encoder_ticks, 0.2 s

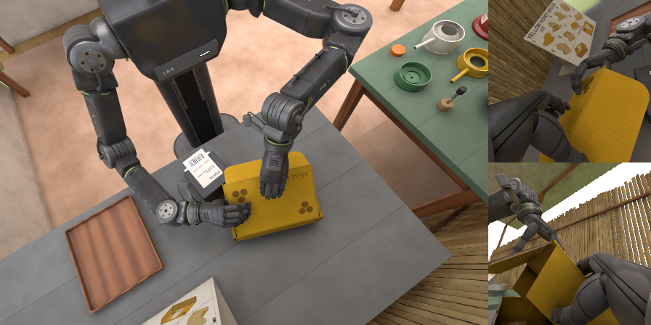R joints 13 23 -17 93 120 -41 -54, 525 -70 122, 17 91 -37, 64 19 75, 46, tips 13 11 105, 17 70 105, 3 69 105, -11 67 103, -23 63 92. L joints 84 32 -84 105 70 -67 32, 513 20 177, -7 7 -100, -73 67 10, 81, tips 13 8 104, 18 -86 105, 3 -88 105, -10 -87 102, -23 -86 87. Torso joints 708. Base. Camera 683 -113 800, -35 15 -92, 51 86 -6
2190,2315,1855,3102,3418,1579,1428,46,13,11,105,17,70,105,3,69,105,-11,67,103,-23,63,92,3004,2416,1096,3239,2841,1283,2410,81,13,8,104,18,-86,105,3,-88,105,-10,-87,102,-23,-86,87,708,0,0,2048

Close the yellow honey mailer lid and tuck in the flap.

2190,2316,1854,3101,3418,1579,1429,31,13,13,104,18,67,105,3,66,105,-10,66,102,-23,64,92,2967,2446,1091,3280,2776,1336,2437,75,13,4,105,18,-84,105,3,-85,105,-10,-84,102,-23,-84,88,708,0,0,2048
